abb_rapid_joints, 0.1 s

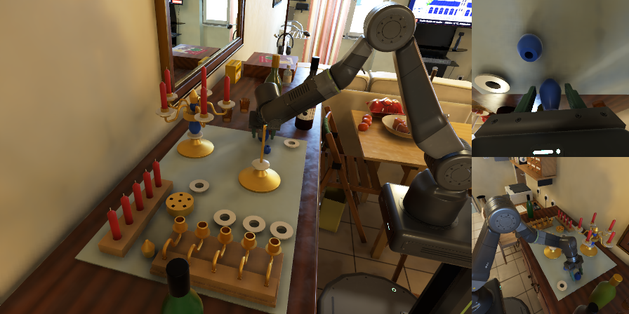R joints 0 46 84 -38 53 -74, 623 -162 29, 7 -50 -87, 99 15 -1, 58. Torso joints 513. Base. Camera 503 825 563, 18 -82 -54, -97 -25 4
MoveAbsJ [0.0,45.8,83.5,-38.5,52.9,-74.1], vmax, fine, tool0;
g_MoveTo 57.9;
Set_torso [513.5];
Set_base [0.0,0.0,0.0];

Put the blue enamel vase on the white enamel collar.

MoveAbsJ [-0.1,45.8,83.5,-38.4,53.0,-74.2], vmax, fine, tool0;
g_MoveTo 38.9;
